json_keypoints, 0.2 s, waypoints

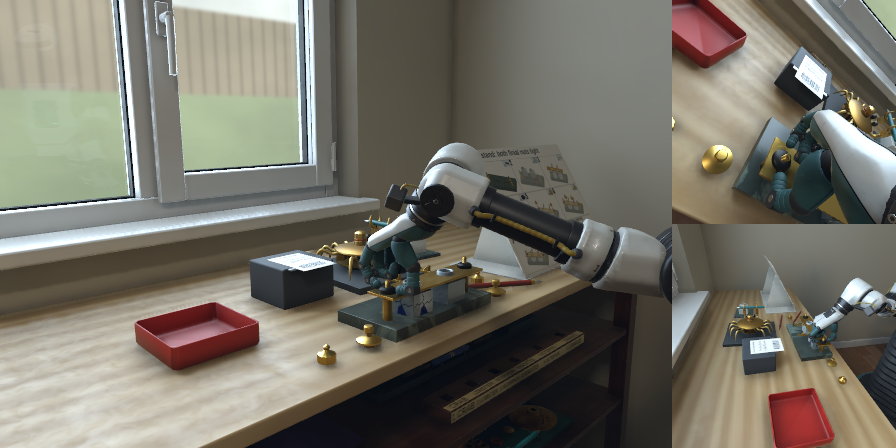R 565 -291 59, 1 0 -100, 88 -48 1, 21, tips 17 22 106, 17 71 107, 6 44 74, -10 40 66, -22 39 60. Base. Camera 384 495 317, 32 -93 -18, -95 -32 -2
{"arm": {"points": [563.4, -290.8, 179.3, 546.6, -280.8, 59.1, 582.5, -300.4, 59.4], "thumb": [16.9, 21.8, 105.9], "index": [16.8, 71.4, 107.0], "middle": [6.2, 43.8, 74.5], "ring": [-9.7, 40.4, 66.2], "little": [-21.7, 39.2, 59.7]}, "base": [0.0, 0.0, 0.000]}

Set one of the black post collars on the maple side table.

{"arm": {"points": [563.5, -290.8, 177.7, 549.3, -282.3, 57.6, 579.1, -298.6, 57.7], "thumb": [16.9, 26.8, 107.0], "index": [16.8, 67.3, 108.0], "middle": [6.2, 43.8, 74.6], "ring": [-9.7, 40.5, 66.3], "little": [-21.5, 39.2, 59.7]}, "base": [0.1, -0.1, 0.000]}
